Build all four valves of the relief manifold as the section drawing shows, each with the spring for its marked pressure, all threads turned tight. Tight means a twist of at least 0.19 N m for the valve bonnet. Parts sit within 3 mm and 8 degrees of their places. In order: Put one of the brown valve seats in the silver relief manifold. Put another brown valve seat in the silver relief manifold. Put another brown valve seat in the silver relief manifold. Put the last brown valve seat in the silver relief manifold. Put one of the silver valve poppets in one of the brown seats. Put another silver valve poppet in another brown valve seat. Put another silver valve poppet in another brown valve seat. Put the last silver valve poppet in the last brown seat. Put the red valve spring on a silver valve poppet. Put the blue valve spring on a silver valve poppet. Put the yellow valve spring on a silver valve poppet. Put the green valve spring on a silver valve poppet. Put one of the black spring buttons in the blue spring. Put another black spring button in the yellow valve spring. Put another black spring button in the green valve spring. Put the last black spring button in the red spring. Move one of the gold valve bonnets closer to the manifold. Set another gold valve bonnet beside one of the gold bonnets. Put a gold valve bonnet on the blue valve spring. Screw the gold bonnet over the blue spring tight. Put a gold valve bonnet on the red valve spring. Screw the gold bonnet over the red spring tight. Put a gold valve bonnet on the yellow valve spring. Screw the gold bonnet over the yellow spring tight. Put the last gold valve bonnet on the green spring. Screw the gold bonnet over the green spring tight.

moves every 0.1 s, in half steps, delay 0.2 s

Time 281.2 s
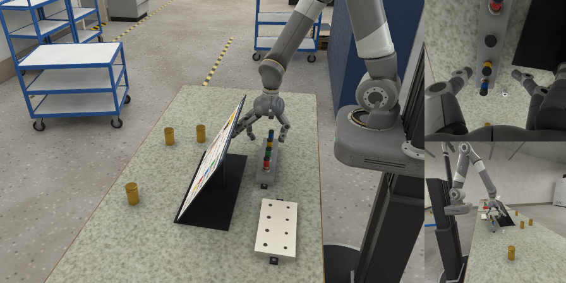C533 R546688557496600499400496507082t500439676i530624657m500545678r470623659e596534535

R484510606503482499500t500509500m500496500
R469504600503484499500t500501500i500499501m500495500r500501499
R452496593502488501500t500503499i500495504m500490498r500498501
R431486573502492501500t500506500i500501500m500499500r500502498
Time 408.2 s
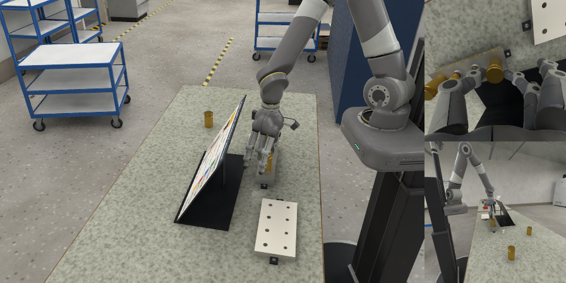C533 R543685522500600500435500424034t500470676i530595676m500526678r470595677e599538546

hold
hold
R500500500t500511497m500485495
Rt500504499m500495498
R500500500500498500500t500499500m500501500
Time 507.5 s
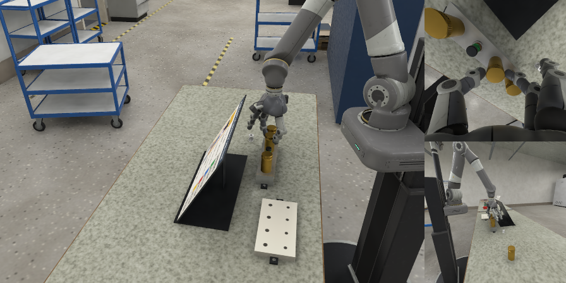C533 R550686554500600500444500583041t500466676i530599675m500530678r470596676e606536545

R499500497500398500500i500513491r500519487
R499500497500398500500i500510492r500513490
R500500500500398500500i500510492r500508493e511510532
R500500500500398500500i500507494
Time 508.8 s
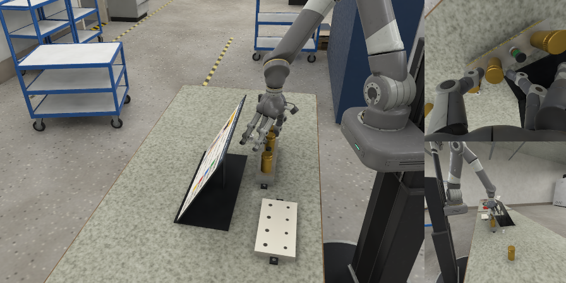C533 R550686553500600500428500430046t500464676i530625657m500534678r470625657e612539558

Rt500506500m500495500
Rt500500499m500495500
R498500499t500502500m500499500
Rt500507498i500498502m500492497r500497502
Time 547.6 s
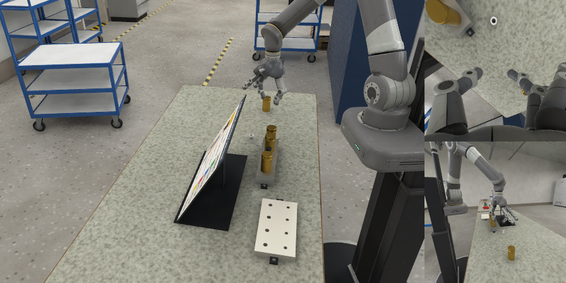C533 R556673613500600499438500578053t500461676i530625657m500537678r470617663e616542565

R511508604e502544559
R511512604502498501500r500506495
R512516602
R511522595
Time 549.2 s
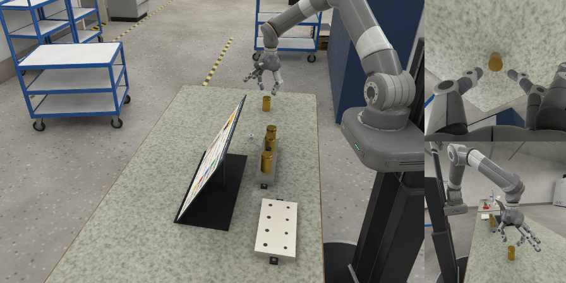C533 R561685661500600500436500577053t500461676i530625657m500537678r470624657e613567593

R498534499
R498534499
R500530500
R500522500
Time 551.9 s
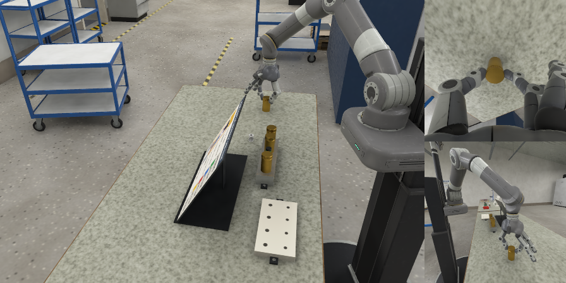C533 R561698661500600500436500577034t500470676i530613667m500527678r470612667e611573597

R500482500i500492505r500492504
R501478498
R501474498i500496502r500495502
R500476500r500496502
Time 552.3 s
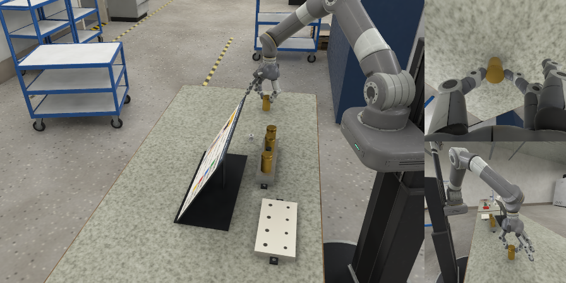C533 R561696661500600500436500577034t500470676i530603673m500527678r470602673e612572596

R500482500
R500488500
Ri500499500
hold
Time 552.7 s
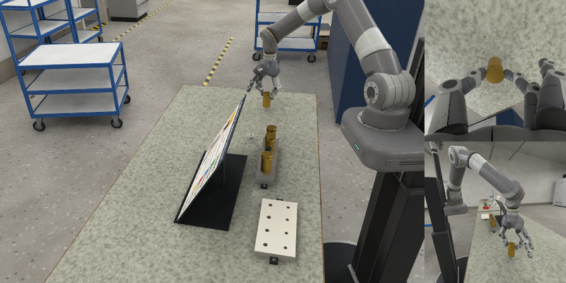C533 R561692661500600500436500577034t500470676i530597676m500527678r470595676e612570595

hold
R497494485i500498501
R497490466500498500500
R494484443500490500500
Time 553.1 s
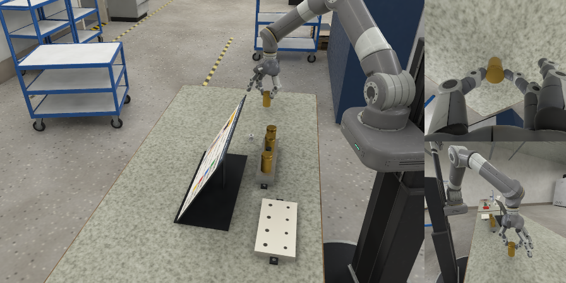C533 R561691661500600500436500577034t500470676i530596676m500527678r470595676e612569595

R494478424500480500500
R495472411500472500500
R497468403500466500500e520446454
R500468405498464499500e522450455
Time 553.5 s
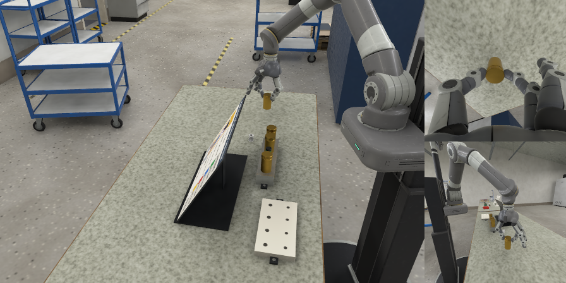C533 R560688647500600500428500570034t500470676i530594677m500527678r470594676e613562589

R503468411498464499500e518456453
R507468418498464499500e520458451
R508466419498464499500e520460451
R511466423498464499500e520462451
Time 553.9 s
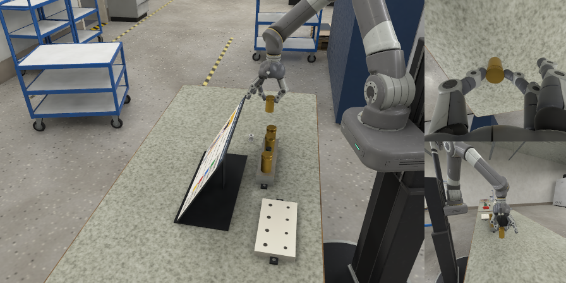C533 R560681626500600501412499547034t500470676i530594677m500527678r470594676e618550578

R510468424498464499500e521466449
R510468427498466499500
R510468427498464499500
R509468426498464499500
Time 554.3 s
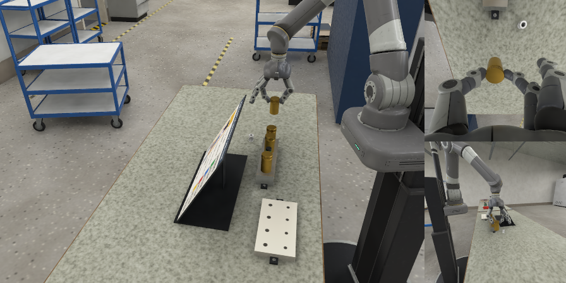C533 R562674609500600501402500521034t500470676i530594677m500527678r470594676e622541566

R507468425498464499500
R505470424498464499500
R504470423498464499500
R498470420498466499500
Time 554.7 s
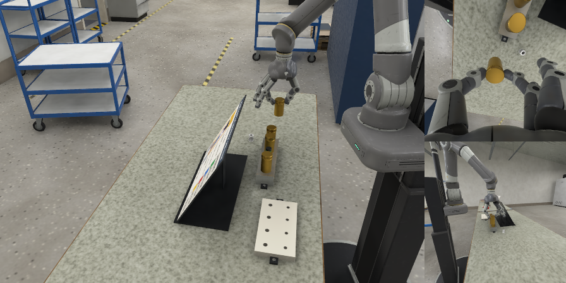C533 R564668593500600501400500493034t500470676i530594677m500527678r470594676e626534552

R496474416497466501500
R489478412497464501500
R480482412498464499500
R466488408498464499500
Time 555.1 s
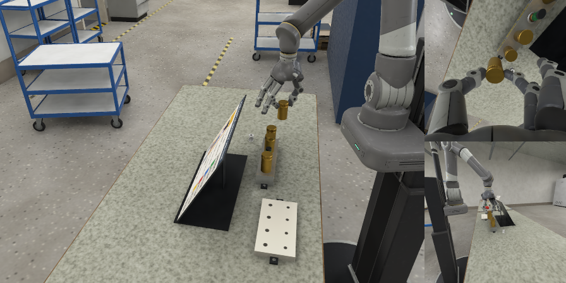C533 R565663577500600501405500469034t500470676i530594677m500527678r470594676e626529533

R455496406498464499500
R447506413497468501500
R442512422497472501500e486504559
R448514439497480501500e481508575
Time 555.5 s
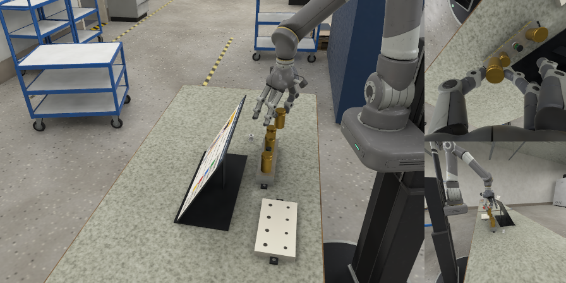C533 R558661556500600501417501444034t500470676i530594677m500527678r470594676e625528521

R458516457497488501500e478512566
R471512471e479512543
R482508483499498502500
R491506492
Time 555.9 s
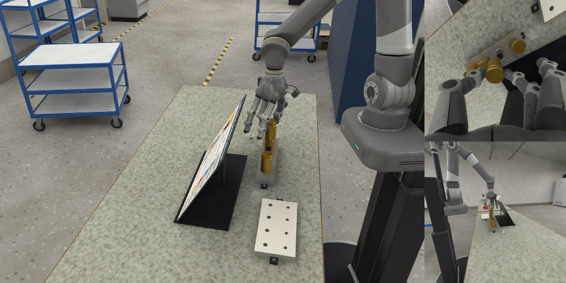C533 R547665541501600500428501431034t500470676i530594677m500527678r470594676e621530535

R495504497
hold
hold
hold
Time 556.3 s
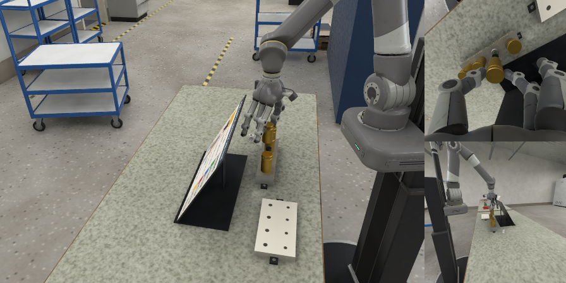C533 R545666540500600500428500431034t500470676i530594677m500527678r470594676e618531539

R505504496
R507512492
R510518492
R509520493
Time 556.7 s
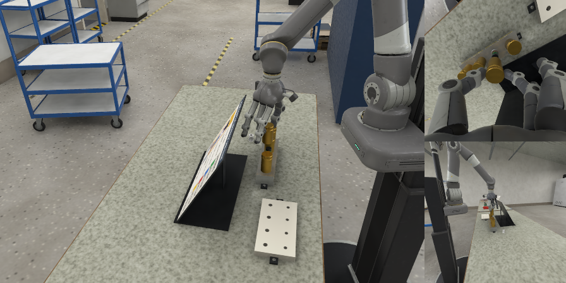C533 R545667539500600500428500431034t500470676i530594677m500527678r470594676e618531539

R505516496
R501514498
R500516500
R500518500
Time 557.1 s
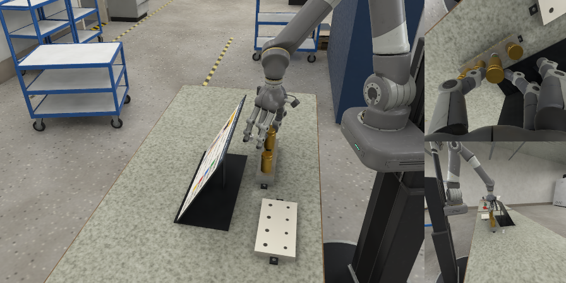C533 R547672538500600500428500431034t500470676i530594677m500527678r470594676e617532541

R501524498
R501530498
R500532500
R499528502
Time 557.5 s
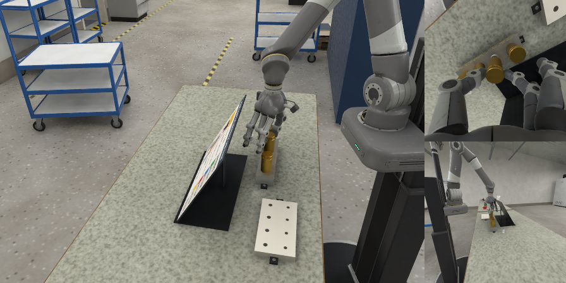C533 R547677538500600500428500431034t500470676i530594677m500527678r470594676e613534545

R500522500
R501518498
R503512499
R500506500
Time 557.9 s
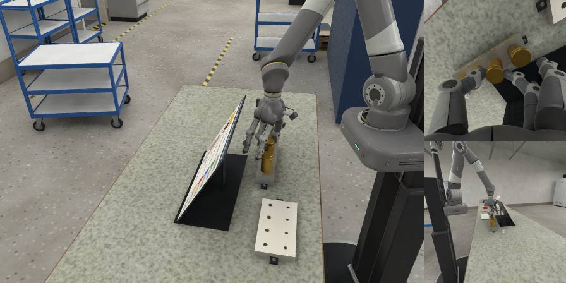C533 R547683538500600500428500431034t500470676i530594677m500527678r470594676e608537549

R500504500
R500504500
hold
hold
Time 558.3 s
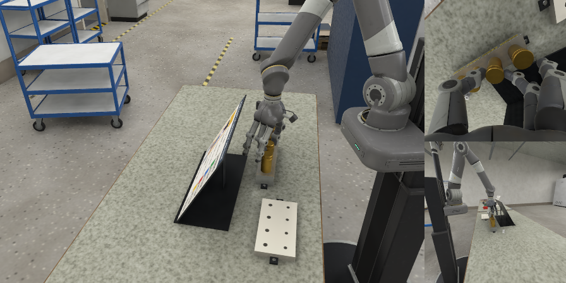C533 R547685538500600500428500431034t500470676i530594677m500527678r470594676e606538550

R500500500500528500500
R499498502500550500500
R499498502500536500500
hold
hold
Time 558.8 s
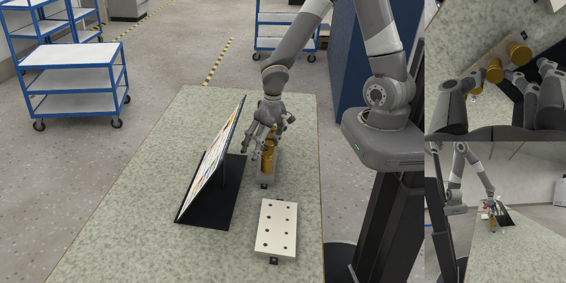C533 R547685538500600500416500446034t500470675i530594677m500527678r470594676e605537549

R500500500t500511497m500483495
Rt500504499m500494498
R500500500500498500500t500499500m500501500
R500500500500494500500t500498500m500502500
R500500500500478500500t500497500m500503500e502504513
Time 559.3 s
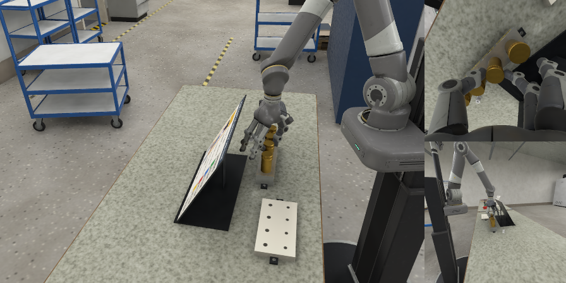C533 R547685538500600500413500450034t500470676i530594677m500527678r470594676e605537548

R500500500500466500500t500496500m500504500
R500500500500474500500t500496500
Rt500498500i500509496m500503500r500509496
Ri500517491r500517491
